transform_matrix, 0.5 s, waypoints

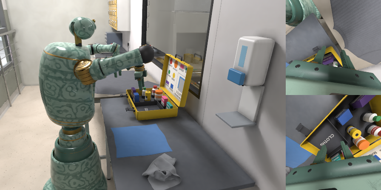R 472 -95 174, 15 -3 -99, 65 76 8, 46. L 412 210 179, 7 -9 -99, 83 56 1, 48. Base. Camera -132 -1290 663, 42 82 -38, 89 -45 3
right matrix: -0.749 0.646 0.150 0.472 0.649 0.760 -0.029 -0.095 -0.133 0.075 -0.988 0.174; gripper: 0.046
left matrix: -0.559 0.826 0.068 0.412 0.822 0.564 -0.086 0.210 -0.109 0.008 -0.994 0.179; gripper: 0.048
base: 0.000 0.000 0.000

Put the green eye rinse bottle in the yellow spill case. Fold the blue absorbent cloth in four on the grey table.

right matrix: -0.500 0.861 0.091 0.440 0.863 0.504 -0.032 -0.154 -0.073 0.063 -0.995 0.175
left matrix: -0.348 0.937 0.033 0.401 0.935 0.349 -0.056 0.150 -0.064 0.012 -0.998 0.177
